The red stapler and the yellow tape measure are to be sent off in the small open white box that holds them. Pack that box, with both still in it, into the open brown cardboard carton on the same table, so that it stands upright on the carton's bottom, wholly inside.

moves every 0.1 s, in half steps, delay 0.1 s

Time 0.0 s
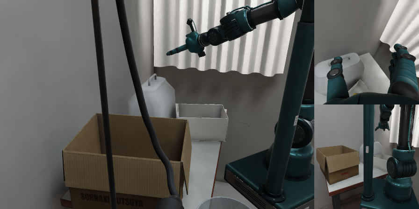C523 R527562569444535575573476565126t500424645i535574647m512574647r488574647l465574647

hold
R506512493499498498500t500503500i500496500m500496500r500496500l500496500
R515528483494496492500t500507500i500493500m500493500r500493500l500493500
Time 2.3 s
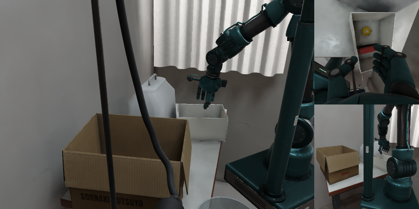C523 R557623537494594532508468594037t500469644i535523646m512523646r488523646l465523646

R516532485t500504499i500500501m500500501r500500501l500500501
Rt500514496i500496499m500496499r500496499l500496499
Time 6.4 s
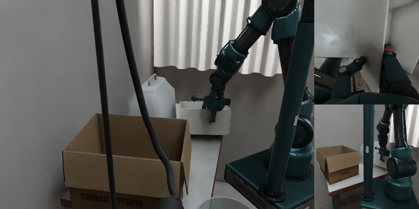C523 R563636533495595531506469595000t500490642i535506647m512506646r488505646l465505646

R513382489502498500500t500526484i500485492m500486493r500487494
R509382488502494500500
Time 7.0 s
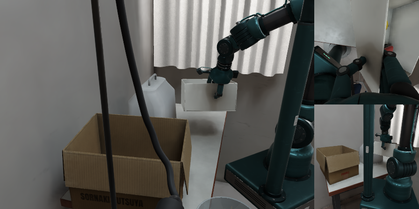C523 R565603529492595531499469595000t500490642i535506646m512505646r488505646l465505646

R492434490502488500500
R493464494
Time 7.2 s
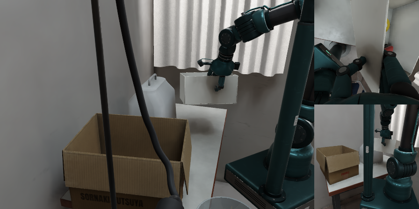C523 R565597528491595531496469595000t500490642i535506646m512505646r488505646l465505646

R499484498
hold
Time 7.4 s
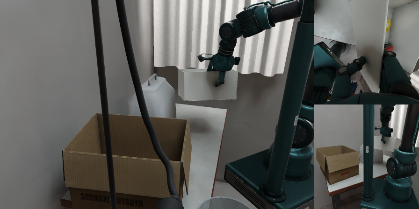C523 R564592528490595530493469595000t500490642i535506646m512505646r488505646l465505646

hold
hold
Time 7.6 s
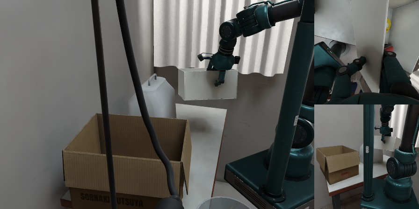C523 R564592528490595530493469595000t500490642i535506646m512505646r488505646l465505646

R494478490504496501500
R486456482504492501500
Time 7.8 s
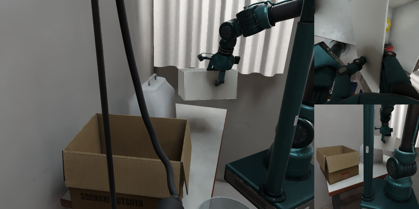C523 R564591527490595530492469595000t500490642i535506647m512505646r488505646l465505646

R472432470504486501500
R459422465502482499500
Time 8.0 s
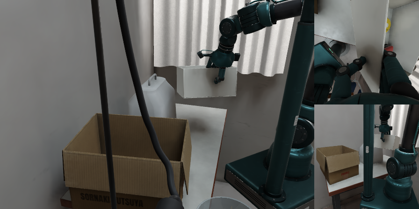C523 R562585525488595530489468594000t500490642i535506646m512505646r488505646l465505646

R444418459502476500500t500525486
R430422458502472500500
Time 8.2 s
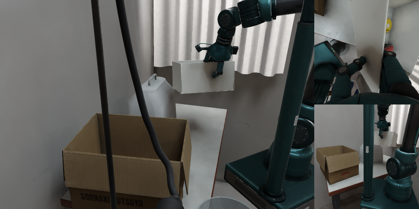C523 R557577521486595530481468593000t500490642i535506646m512505646r488505646l465505646

R417430459502468500500
R407440458502464500500
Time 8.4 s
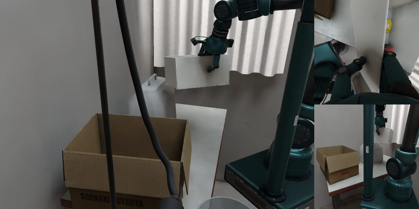C523 R551572517484594529474468591000t500490642i535506646m512505646r488505646l465505646

R399452458502462500500
R397462458502460500500
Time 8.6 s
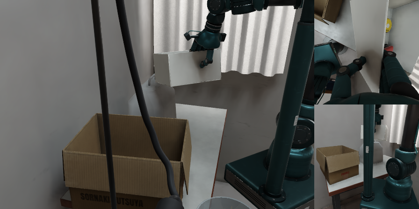C523 R542566513481595526463468587000t500490642i535506646m512505646r488505646l465505646

R395474457501460502500
R395482457501458502500
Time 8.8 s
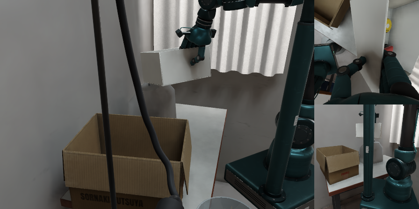C523 R529563508477595523449468580000t500490642i535506646m512505646r488505646l465505646

R396490455501458502500
R396496454501458502500i500484491m500485492
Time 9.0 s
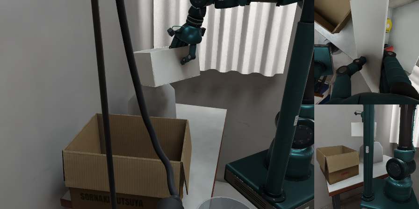C523 R518562504474595520438468572000t500490642i535506646m512505646r488505646l465505646

R398504448501458502500
R401510444501460502500
